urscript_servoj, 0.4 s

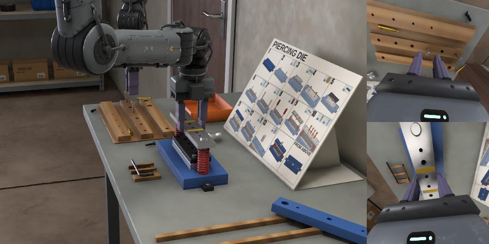R joints 0 0 -38 86 -5 -86 133, 344 -3 112, 0 0 -100, 100 0 0, 44. L joints 49 64 -106 100 -38 -24 117, 276 372 96, -1 0 -100, 0 100 0, 30. Torso joints 673. Base. Camera -58 -1219 605, 28 89 -35, 96 -29 1
servoj([0.0058, 0.0015, -0.6596, 1.4998, -0.0936, -1.5063, 2.3255]) # right
rq_move(136) # right
servoj([0.8476, 1.1151, -1.8509, 1.7396, -0.6636, -0.4275, 2.0337]) # left
rq_move(174) # left
set_torso([0.673])
set_base([0.000, 0.000, 0.0000])

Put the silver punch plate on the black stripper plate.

servoj([0.0093, 0.0007, -0.6626, 1.4728, -0.0882, -1.4812, 2.3229]) # right
rq_move(163) # right
servoj([0.8479, 1.1148, -1.8508, 1.7383, -0.6635, -0.4267, 2.0332]) # left
